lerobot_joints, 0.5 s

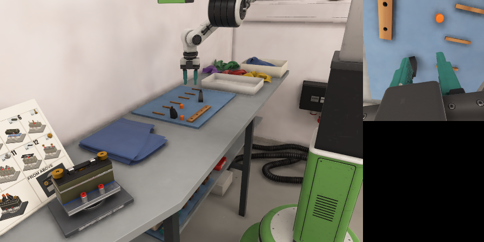R joints 90 104 -127 137 71 -55 -63, 607 -237 994, 0 0 -100, 93 36 0, 41. Torso joints 551. Base. Camera -35 934 1397, 47 -78 -42, -86 -50 -3
{"j1.pos": 90.2, "j2.pos": 103.6, "j3.pos": -127.3, "j4.pos": 136.9, "j5.pos": 71.0, "j6.pos": -55.0, "j7.pos": -63.3, "grip.pos": 44, "t1.pos": 551.3, "forward.pos": 0.0, "left.pos": 0.0, "turn_left.pos": 0.0}

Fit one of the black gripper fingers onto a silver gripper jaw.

{"j1.pos": 95.6, "j2.pos": 102.6, "j3.pos": -129.9, "j4.pos": 128.2, "j5.pos": 74.3, "j6.pos": -51.2, "j7.pos": -82.2, "grip.pos": 44, "t1.pos": 550.9, "forward.pos": 0.0, "left.pos": 0.0, "turn_left.pos": 0.0}
